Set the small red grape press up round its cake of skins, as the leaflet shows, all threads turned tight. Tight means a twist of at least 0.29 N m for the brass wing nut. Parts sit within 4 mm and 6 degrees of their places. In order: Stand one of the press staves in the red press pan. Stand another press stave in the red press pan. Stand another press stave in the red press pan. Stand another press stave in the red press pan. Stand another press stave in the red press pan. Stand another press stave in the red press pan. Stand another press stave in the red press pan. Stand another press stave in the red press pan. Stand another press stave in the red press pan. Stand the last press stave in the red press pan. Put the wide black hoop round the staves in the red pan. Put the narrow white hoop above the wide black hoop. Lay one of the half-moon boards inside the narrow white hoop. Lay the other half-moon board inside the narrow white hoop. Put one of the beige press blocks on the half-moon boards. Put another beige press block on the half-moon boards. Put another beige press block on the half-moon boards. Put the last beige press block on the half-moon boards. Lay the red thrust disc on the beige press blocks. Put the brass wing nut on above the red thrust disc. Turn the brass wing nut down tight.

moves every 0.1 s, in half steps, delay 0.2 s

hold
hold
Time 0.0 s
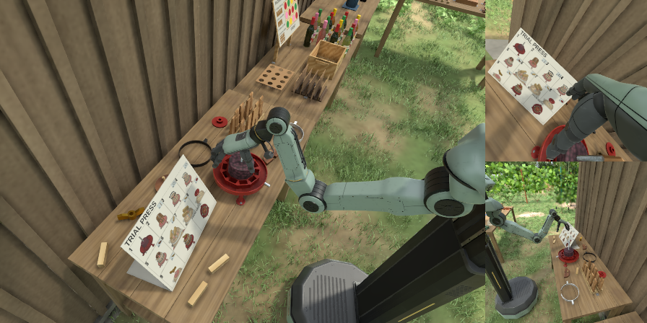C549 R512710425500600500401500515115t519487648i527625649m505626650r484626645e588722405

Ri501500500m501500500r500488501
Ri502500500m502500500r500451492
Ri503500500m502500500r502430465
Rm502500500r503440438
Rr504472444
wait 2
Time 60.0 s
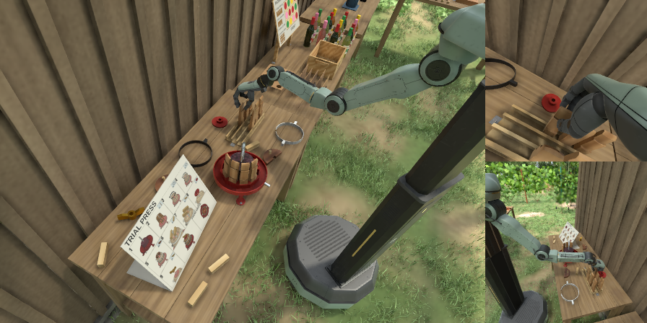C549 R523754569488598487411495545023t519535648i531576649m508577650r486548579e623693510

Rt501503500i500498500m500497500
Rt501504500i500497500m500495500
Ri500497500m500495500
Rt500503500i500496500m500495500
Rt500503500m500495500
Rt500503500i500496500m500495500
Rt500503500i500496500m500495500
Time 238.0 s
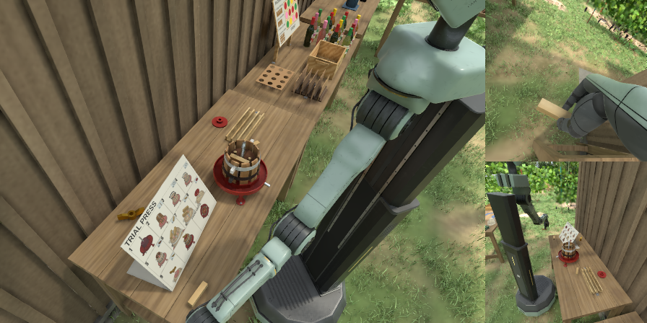C549 R488767278520598509427521435008t520537648i522573650m508554576r487552567e557693354

B454503434
B454503434
B455503435
B457503438
B459503441
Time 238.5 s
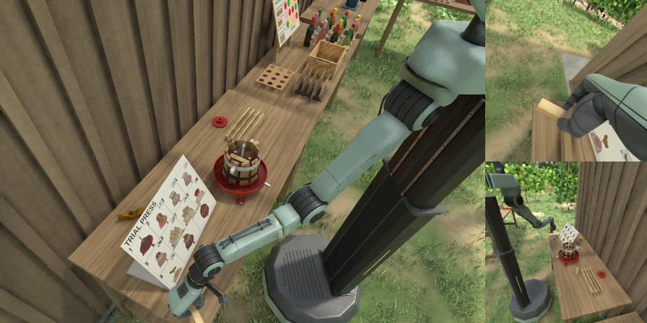C549 R485767327522598503412521458008t520537648i522573650m508554576r487552567e575693383

B461503445
R499500498 B464502450
B468502455
B472502460
B476502467
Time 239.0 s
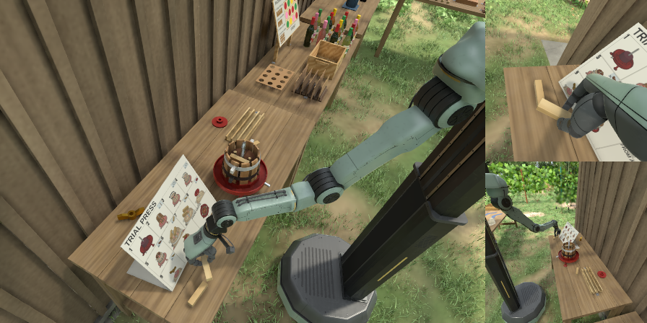C549 R491767362522598498405521476008t520537648i522573650m508554576r487552567e588693397

R499502498 B481501475
B486501482
B491501488
R497500497 B496501494
hold
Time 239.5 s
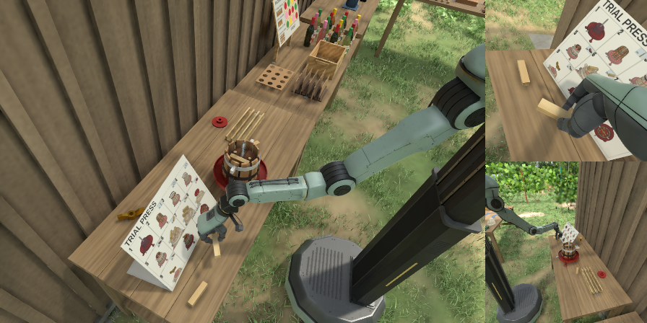C549 R499767381521598496403521488008t520537648i522573650m508554576r487552567e599693404

hold
hold
hold
hold
hold
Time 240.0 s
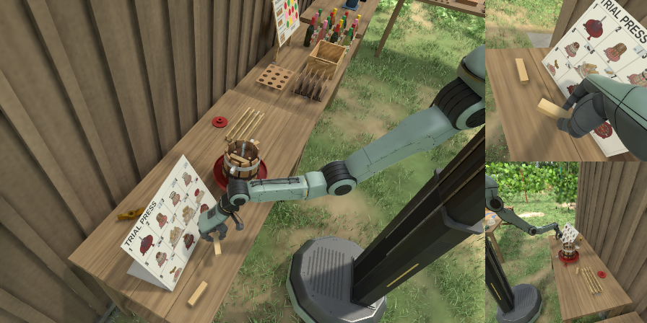C549 R499767382522598496403521489008t520537648i522573650m508554576r487552567e600693405

hold
R504488520500496500500 B500500500
R510472541500490500500
R515460558498486501500
R516452572498482501500
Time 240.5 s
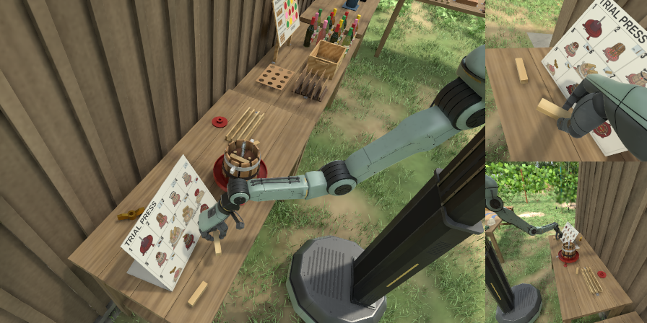C549 R499766384522598496403521488008t520537648i522573650m508554576r487552567e601694406

R518446581500480500500
R519444586500478500500
R519442588500478500500
R519440588499478498500
R519440588499478498500
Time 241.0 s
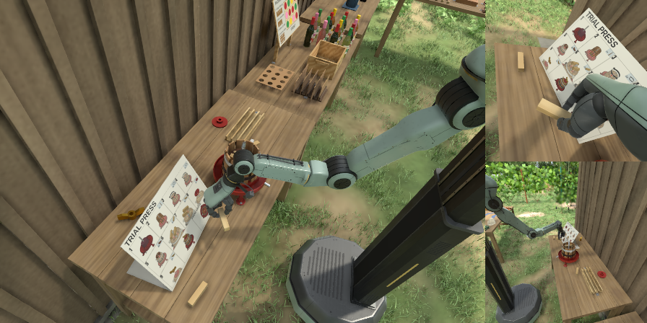C549 R504752404520598500406519471008t520537648i522573650m508554576r487552567e605697416

R519440588500478500500
R520440590500478500500
R520440590499478498500
R519440588499476498500
R519442588500476500500
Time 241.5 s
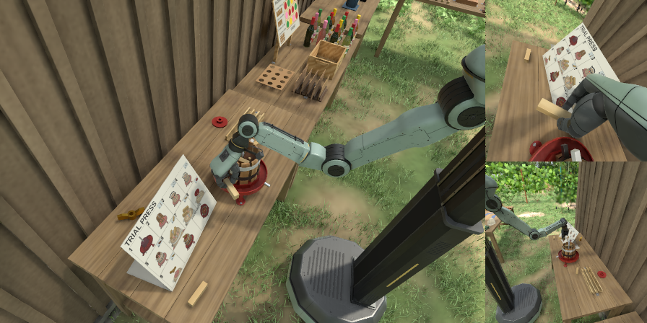C549 R509736429518598503414518452008t520537648i522573650m508554576r487552567e603695428

R520442590500478500500
R521444591499478498500
R523448593499476498500
R523452593500476500500
R524468592500476500500
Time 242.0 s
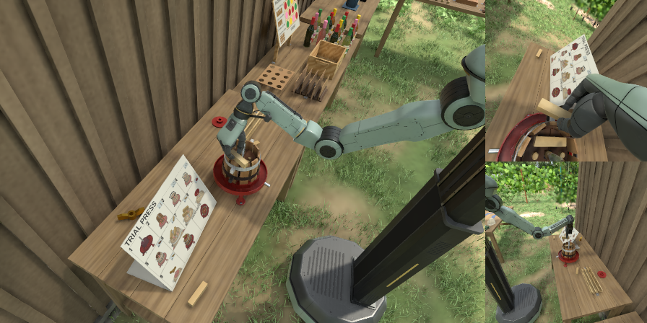C549 R514720454516598506427517434008t520537648i522573650m508554576r487552567e598686443

R526486588499476498500
R524508566499478498500
R519530541500482500500
R512550514500488500500
R502560496500492500500
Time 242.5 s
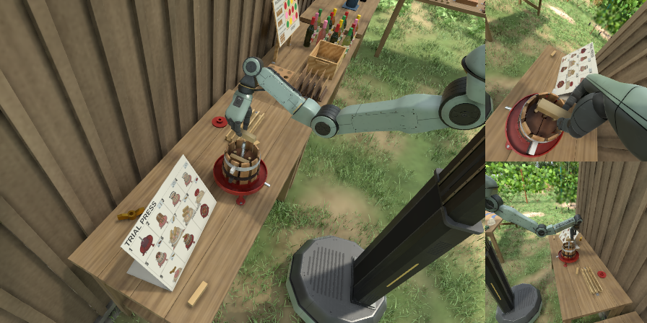C549 R520713478514599509444515419008t520537648i522573650m508554576r487552567e595675457

R498556491
R499544496503498500500
R499522498
R500504500
hold
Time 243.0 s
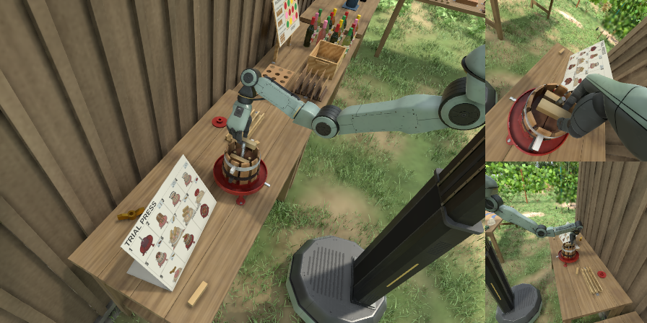C549 R522728479514599510450516415008t520537648i522573650m508554576r487552567e597677457

hold
hold
R499508498496500498500
R499516498495500497500
R500524500
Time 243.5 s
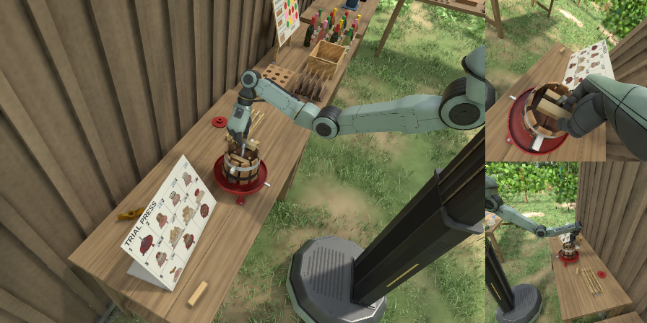C549 R522728479514599510450516415008t520537648i522573650m508554576r487552567e597677457

R500530500
R502532499
R500530500
R500530500
R500526500
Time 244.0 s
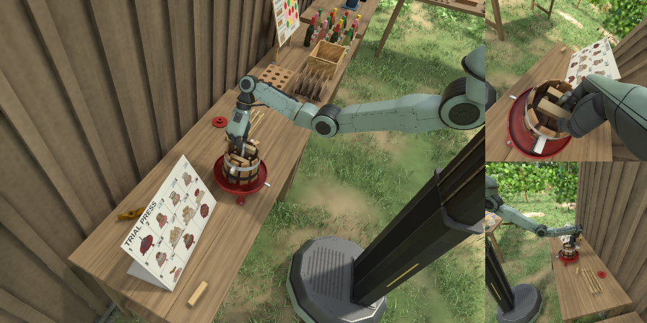C549 R521735479515599508450515414008t520537648i522573650m508554576r487552567e596676458

R500520500
R500514500
R500506500
hold
hold
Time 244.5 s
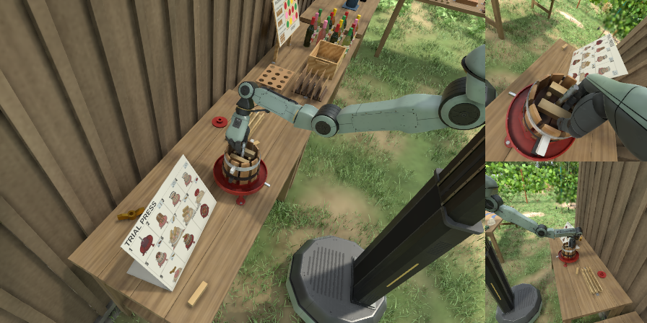C549 R521742479515599508450515414008t520537648i522573650m508554576r487552567e596676458

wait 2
Rt501506499i500493498
Rt500501500i500499500
Rt500499500i500501500
hold
Rt500499500i500501500
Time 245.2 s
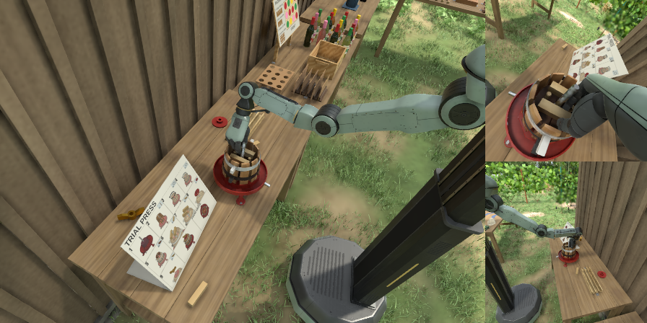C549 R521742479515599508450515414009t520536648i521574650m508554576r487552567e596676458

Ri500501500
Rt500498500i500502500
hold
hold
hold
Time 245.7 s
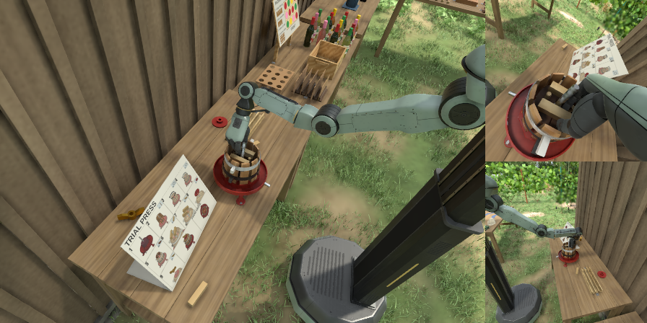C549 R521742479515599508450515414012t520534648i521576650m508554576r487552567e596676458

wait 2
R500490500t501499500
R500470500t501499499
R500456500498502501500t500500499i500501500m500500502r500498504
R500452503t499501500i499502500m500501505r500498506
R502460512499510498500t499500501m500499506r500499506
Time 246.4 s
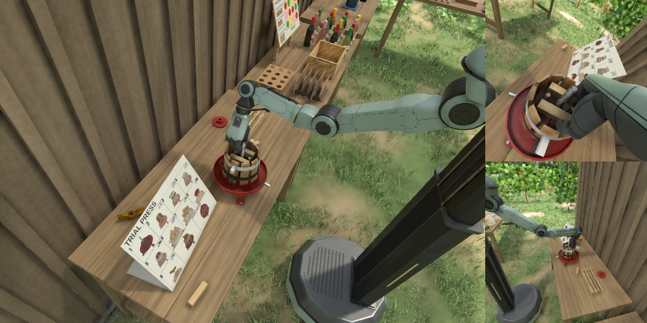C549 R521739479515599508450515414014t520533648i521577650m508554576r487552567e596676458

R504470523499520498500m500498509r500499507
R508480532497528500500m500499507r500499506
R511486538496532501500m500501504r500499505
R512492539496534501500m500500503
R515498540496536501500m500500502
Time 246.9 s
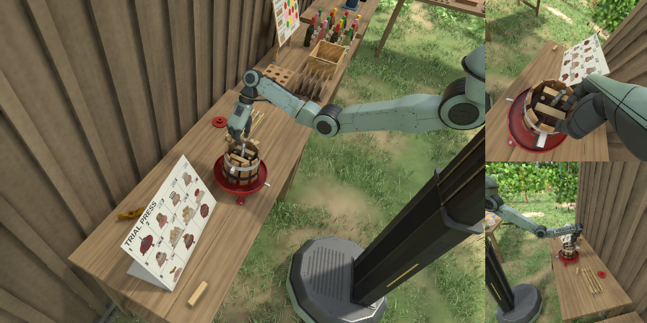C549 R522729484516599504439513422014t520533648i520580650m508552586r487549577e599677460

R514502538497536503500m500500502
R514504538497536503500m500500502
R515510537497536503500
R515512534498536501500
R517516533498536501500
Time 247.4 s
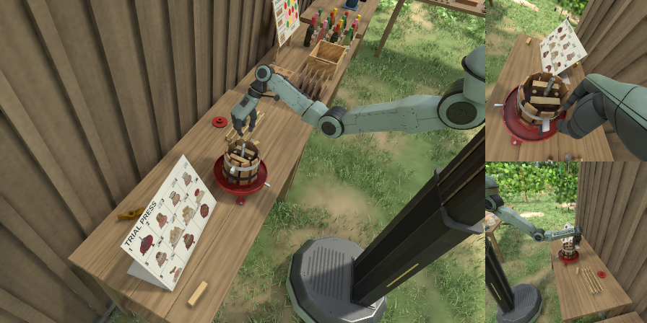C549 R526729494514599495415509447014t520533649i520579650m508553589r487549579e606682463

R516518531498536504500
R517520533498536504500
R516522531500536503500
R517524530500536503500
R517526527498536504500
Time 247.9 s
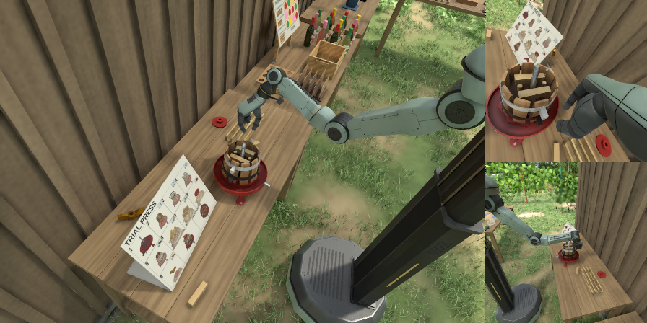C549 R530733503509599488402506480014t520533649i520579650m508552590r487549579e615689463

R517526527500536503500
R517526530500536503500
R517528530500536503500
R517530527501534504500
R517532527501534504500
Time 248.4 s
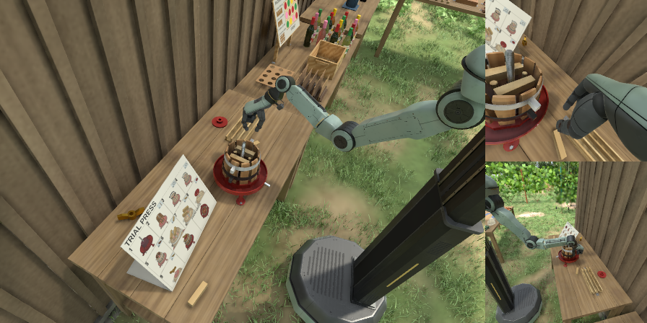C549 R534740512501599485401503515014t520533649i520579650m508552590r487549579e623696459

R517532527500536503500
R517534527500536503500
R518538524503536503500
R518540524503536503500
R516544526503536503500
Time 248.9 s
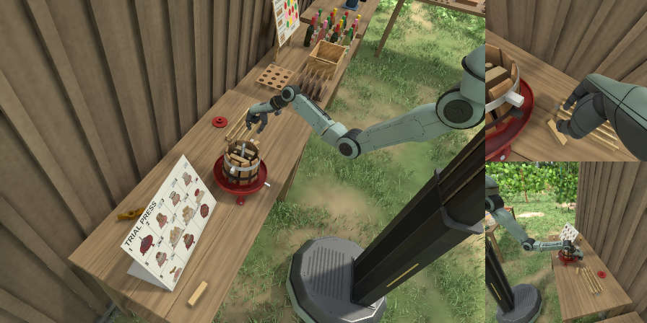C549 R539750521492599485414500551014t520533649i520579650m508552590r487549579e630703453

R516550526503534503500
R515558521503532503500
R511560517503526503500
R506552508503514500500
R503536503502506499500
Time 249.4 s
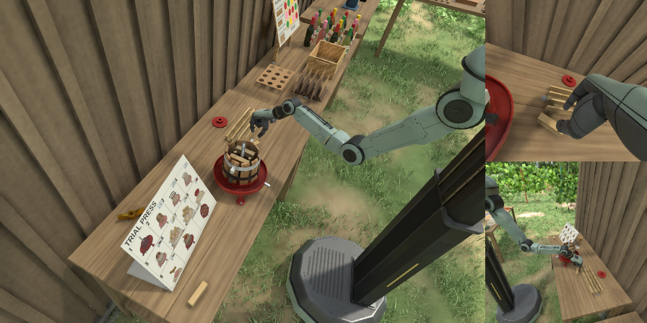C549 R543763527485598490433498575014t520533649i520579650m508552590r487549579e633705450

hold
R500502500
hold
hold
hold
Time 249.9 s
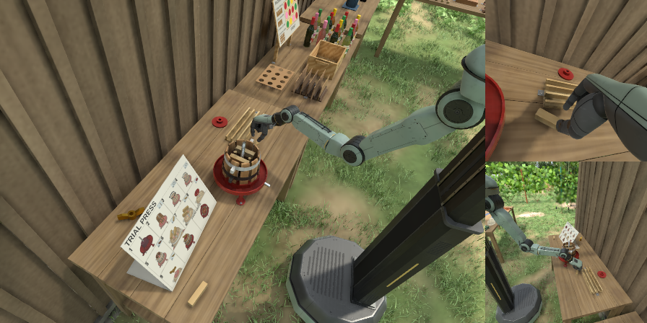C549 R543771529484598492439497579014t520533649i520579650m508552590r487549579e633705450

R500518500t500498500i500501500
R498534501t500495500i499504500
R498538501t500496500
R498538501
R500536500501500502500
R500528500
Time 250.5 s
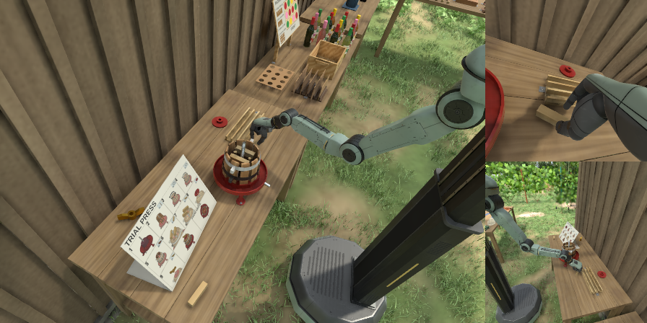C549 R543777529484598491439497579019t519529649i520582650m508553590r487549579e632704451

R501516502
hold
R500500500
hold
hold
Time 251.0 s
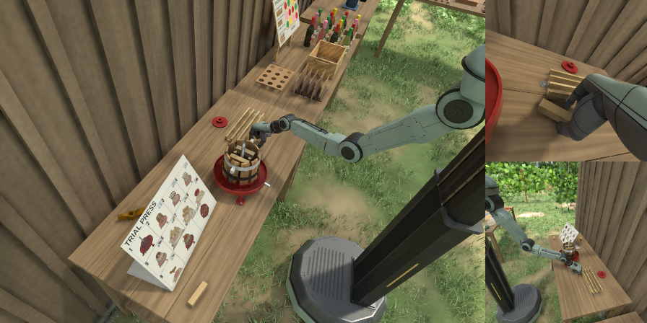C549 R543783529484598492439496579020t519529649i520583650m508553590r487549579e630703452

hold
Rt500504500i501495500
Rt500506500i501494500
Ri501494500
Rt500504500i501494500
Rt500504500i500494500
Ri500494500
Rt500499500i500498499
